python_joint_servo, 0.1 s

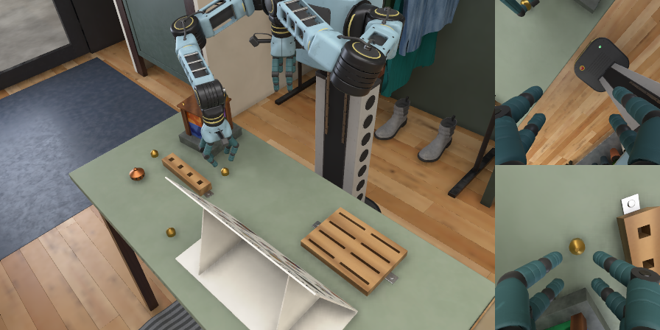R joints 78 15 -91 84 -102 84 -93, 473 -10 57, 0 0 -100, 95 -31 0, 34, tips 18 -25 132, 19 26 131, -19 25 131, -19 -25 131. L joints 99 29 -75 135 -71 98 -33, 252 53 251, 0 0 -100, -78 -63 0, 79, tips 19 48 131, 19 -48 131, -19 -48 131, -19 48 131. Torso joints 726. Base. Camera 988 817 895, -44 -59 -67, -75 66 -10
right.servo_j([1.354, 0.267, -1.592, 1.457, -1.773, 1.470, -1.621])
right.gripper.move(0.034)
right.move_thumb(0.018, -0.025, 0.132)
right.move_index(0.019, 0.026, 0.131)
right.move_middle(-0.019, 0.025, 0.131)
right.move_ring(-0.019, -0.025, 0.131)
left.servo_j([1.720, 0.505, -1.300, 2.357, -1.231, 1.716, -0.571])
left.gripper.move(0.079)
left.move_thumb(0.019, 0.048, 0.131)
left.move_index(0.019, -0.048, 0.131)
left.move_middle(-0.019, -0.048, 0.131)
left.move_ring(-0.019, 0.048, 0.131)
torso.move(0.726)
base.move(0.000, 0.000, 0.000)

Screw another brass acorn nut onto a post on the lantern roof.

right.servo_j([1.340, 0.268, -1.602, 1.450, -1.784, 1.454, -1.625])
right.move_index(0.019, 0.025, 0.131)
left.gripper.move(0.080)
left.move_middle(-0.019, -0.049, 0.131)
left.move_ring(-0.019, 0.049, 0.131)
